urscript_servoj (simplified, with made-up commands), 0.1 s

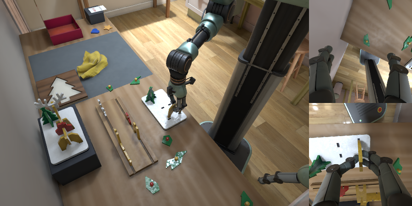R joints -26 -1 109 2 -82 -68, 275 -220 84, 2 5 -100, 39 92 6, 1, tips 0 -10 144, 12 8 146, -12 8 146. L joints 13 -4 102 -4 -114 89, 470 219 247, 0 0 -100, 0 -100 0, 126, tips 0 75 145, 12 -74 147, -12 -74 147. Torso joints 915. Base. Camera 778 23 762, -53 -37 -76, -58 81 0
right: servoj([-0.4504, -0.0193, 1.9098, 0.0374, -1.4355, -1.1879])
right: rq_move(254)
right: set_thumb([0.000, -0.010, 0.144])
right: set_index([0.012, 0.008, 0.146])
right: set_middle([-0.012, 0.008, 0.146])
left: servoj([0.2189, -0.0647, 1.7774, -0.0695, -1.9963, 1.5562])
left: rq_move(0)
left: set_thumb([0.000, 0.075, 0.145])
left: set_index([0.012, -0.074, 0.147])
left: set_middle([-0.012, -0.074, 0.147])
set_torso([0.915])
set_base([0.000, 0.000, 0.0000])

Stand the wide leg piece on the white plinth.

right: servoj([-0.4515, -0.0159, 1.8985, 0.0457, -1.4180, -1.1931])
right: rq_move(255)
right: set_thumb([0.000, 0.014, 0.130])
right: set_index([0.012, -0.013, 0.135])
right: set_middle([-0.012, -0.010, 0.136])
left: servoj([0.2183, -0.0647, 1.7784, -0.0695, -1.9966, 1.5561])
